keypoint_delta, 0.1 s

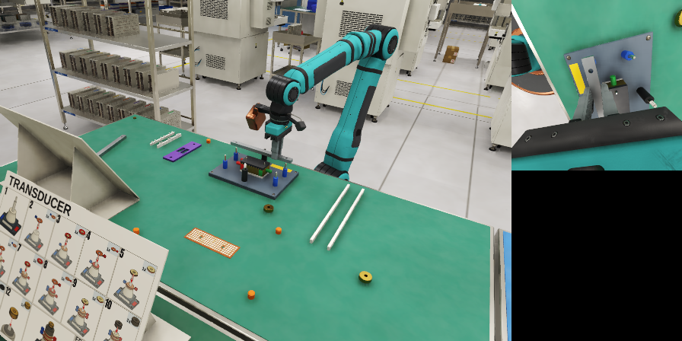R 103 571 1094, 0 100 0, -50 0 -87, 18. Camera 1460, 3 50 86, 100 -6 0

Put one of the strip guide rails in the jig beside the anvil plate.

R500507500492500485509500516
